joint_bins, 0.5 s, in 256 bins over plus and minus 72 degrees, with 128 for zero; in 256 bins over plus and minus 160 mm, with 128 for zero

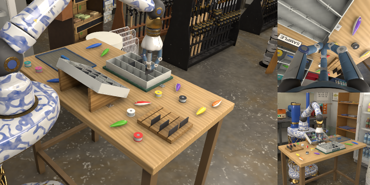R joints -2 47 -26 74 21 64 65, 612 -126 105, 0 0 -100, -1 -100 0, 0, tips 0 -10 146, 6 4 145, -6 4 146. Torso joints 504. Base. Camera -226 -800 647, 64 56 -53, 68 -73 6

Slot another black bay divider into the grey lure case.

115 143 129 100 130 140 150 0 128 128 128 128 128 128 128 128 128 128 128 128 128
